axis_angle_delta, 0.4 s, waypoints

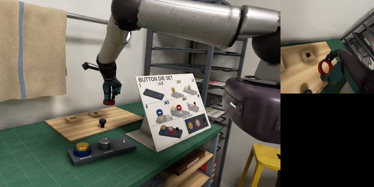R 610 -358 113, 1 0 -100, 8 -100 0, 51, tips 16 15 124, 24 80 125, 6 81 125, -10 43 56, -22 42 51. Base. Camera 267 502 369, 21 -95 -22, -97 -23 7

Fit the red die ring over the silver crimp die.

position: -4.1 18.3 0.0; rotation: 0.00 0.02 -1.00 18.7; gripper: 3.6; thumb: 0.2 3.4 -0.9; index: -0.2 -1.8 -0.3; middle: 0.0 -1.8 -0.4; ring: 0.0 0.0 0.0; little: 0.1 -0.1 0.0
